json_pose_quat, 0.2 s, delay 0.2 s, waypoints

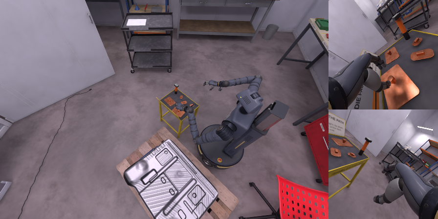R 502 -302 655, 40 10 -91, 90 15 41, 78, tips 15 0 124, 23 93 126, 6 93 125, -10 40 66, -22 39 60. L 596 128 594, 31 -3 -95, -94 11 -31, 45, tips 15 -17 124, 24 -77 125, 6 -77 125, -9 -40 66, -21 -39 59. Base. Camera 121 878 1902, 38 -40 -84, -75 -66 -2
{"right": {"position": [0.502, -0.302, 0.655], "rotation": [0.125, 0.628, 0.749, 0.168], "gripper": 0.078, "thumb": [0.015, 0.000, 0.124], "index": [0.023, 0.093, 0.126], "middle": [0.006, 0.093, 0.125], "ring": [-0.010, 0.040, 0.066], "little": [-0.022, 0.039, 0.060]}, "left": {"position": [0.596, 0.128, 0.594], "rotation": [0.107, -0.658, 0.736, -0.118], "gripper": 0.045, "thumb": [0.015, -0.017, 0.124], "index": [0.024, -0.077, 0.125], "middle": [0.006, -0.077, 0.125], "ring": [-0.009, -0.040, 0.066], "little": [-0.021, -0.039, 0.059]}, "base": [0.000, 0.000, 0.000]}

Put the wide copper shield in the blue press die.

{"right": {"position": [0.503, -0.302, 0.654], "gripper": 0.077, "thumb": [0.015, 0.001, 0.124], "index": [0.023, 0.093, 0.125], "ring": [-0.010, 0.040, 0.067], "little": [-0.021, 0.039, 0.060]}, "left": {"position": [0.595, 0.128, 0.583], "rotation": [0.106, -0.663, 0.731, -0.118], "gripper": 0.040, "thumb": [0.015, -0.023, 0.124], "index": [0.024, -0.072, 0.125], "middle": [0.006, -0.072, 0.125], "little": [-0.021, -0.039, 0.058]}}
